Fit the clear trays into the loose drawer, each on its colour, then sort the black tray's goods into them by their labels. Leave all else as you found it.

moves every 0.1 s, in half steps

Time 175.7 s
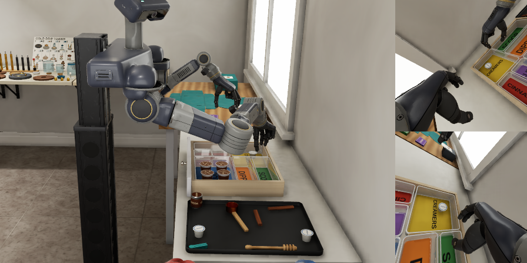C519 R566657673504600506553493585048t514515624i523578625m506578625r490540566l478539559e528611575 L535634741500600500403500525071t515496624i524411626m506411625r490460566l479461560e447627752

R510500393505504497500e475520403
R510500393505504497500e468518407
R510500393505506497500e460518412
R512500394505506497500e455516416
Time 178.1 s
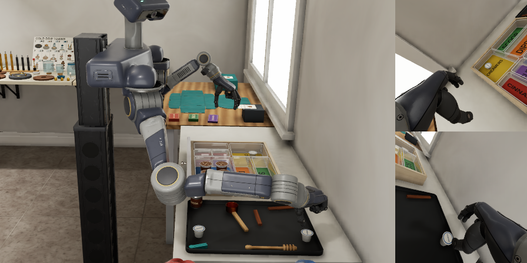C519 R583662543524594525566465567048t514515624i523578625m506578625r490540566l478539559e480627522 L535633741500600500403500525071t515496624i524411626m506411625r490460566l479461560e447626752

hold
hold
hold
R498500500
hold
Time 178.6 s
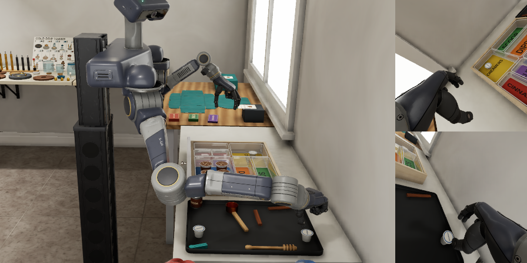C519 R583663543524594525566465567048t514515624i523578625m506578625r490540566l478539559e480627522 L535633741500600500403500525071t515496624i524411626m506411625r490460566l479461560e447626752

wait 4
R498498501
hold
R498498501
hold
hold
R500516502
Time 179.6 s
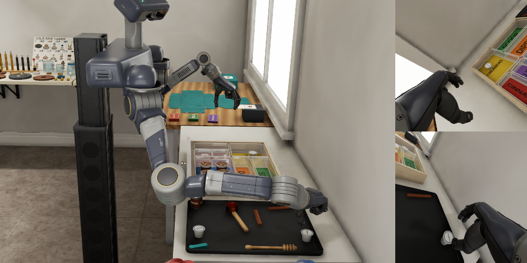C519 R583663543524594525566465567048t514515624i523578625m506578625r490540566l478539559e480627522 L535633741500600500403500525071t515496624i524411626m506411625r490460566l479461560e447626752

R499534504
R497546503
R498550501
R498542500
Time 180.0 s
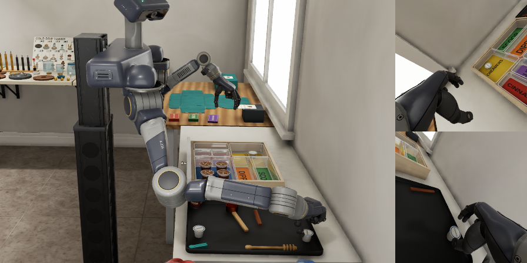C519 R583672544524594525566465567048t514515624i523578625m506578625r490540566l478539559e481631525 L535633741500600500403500525071t515496624i524411626m506411625r490460566l479461560e447626752

R498532500e507504504
R498516500e504498499
Re502498499
hold
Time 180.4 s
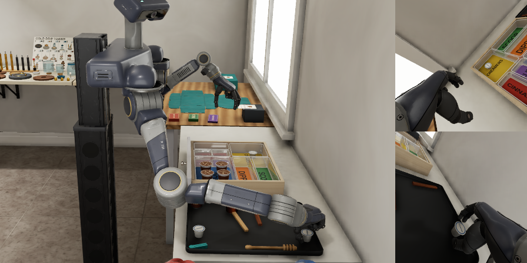C519 R583677544524594524566465567048t515516624i523578625m506578625r490540566l478539559e481632526 L535633741500600500403500525071t515496624i524411626m506411625r490460566l479461560e447627752

Rt500504500i500496500m500496500
Rt500512500i500488500m500488500
Ri500488500m500488500
R500500502500500500500t500510500i500488500m500488500
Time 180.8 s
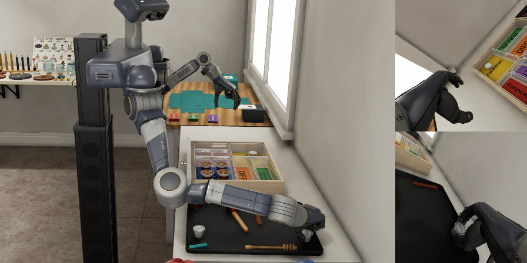C519 R583677544524594524566466567030t515524624i524569625m506569626r490540566l478539559e481632526 L535633741500600500403500525071t515496624i524411626m506411625r490460566l479461560e447627752

Rt500499500i500500499m500499500
R498498500t501504499i500500499m500499499r500500499
Rt501510498i499496499m500495498r500500497l501500497
R498498500t501512497i499493499
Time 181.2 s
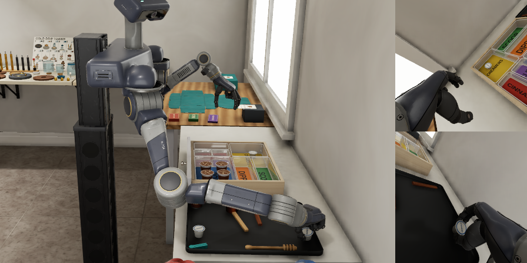C519 R583677544524594524566466567023t515527624i523565625m506566625r490540564l479539558e481632526 L535633741500600500403500525071t515496624i524411626m506411625r490460566l479461560e447627752

Rt501510498m500494498r500500497
Rr500500497l501501498
Rr500500497l501501498
Rr500500497l500500498
Rr500500497l500500498
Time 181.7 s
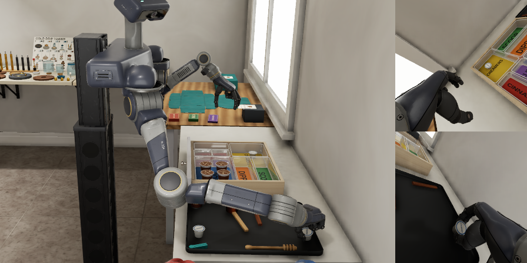C519 R583677544524594524566466567022t515528624i523565625m507565625r490540560l479540554e481632526 L535633741500600500403500525071t515496624i524411626m506411625r490460566l479461560e447627752

R498494500
R498476500r500501498l500501498
R497452503
R493428519498500501500
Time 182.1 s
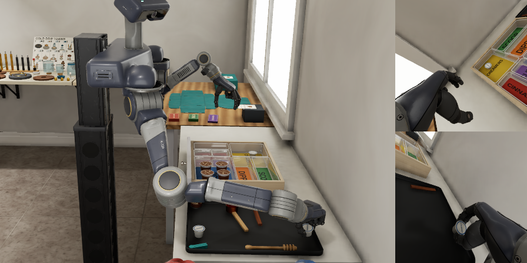C519 R583672544524594524566466567022t515528624i523565625m507565625r490540558l478541552e480631525 L535633741500600500403500525071t515496624i524411626m506411625r490460566l479461560e447627752

R490416541r500501499l500501499
R485432568497500503500e488480483
R479458590497500505500e491486487
R479480600497500505500r499501499e497494495
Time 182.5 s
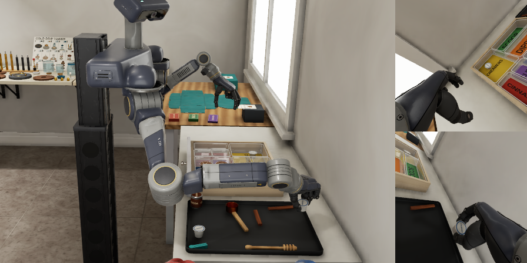C519 R580658558522595522567469568022t515528624i523565625m507565625r490541557l478542551e478627521 L535633741500600500403500525071t515496624i524411626m506411625r490460566l479461560e447627752

R478492604497500503500e504498501
R477498606497500503500e512498503
R475500605497500505500e520494503
R476498603497500505500e530490505
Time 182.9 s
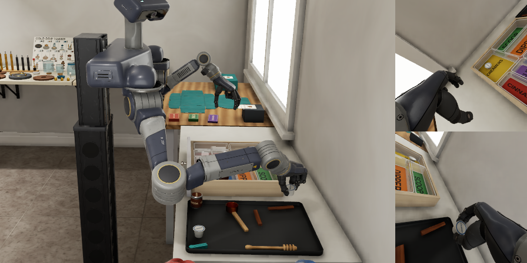C519 R575657581518597519568474569022t515528624i523565625m507565625r490542556l478542551e480626521 L535634741500600500403500525071t515496624i524411626m506411625r490460566l479461560e447627752

R476498603495500503500
R478498604495500503500
R478498604497500505500
R476498603497500505500e559492529
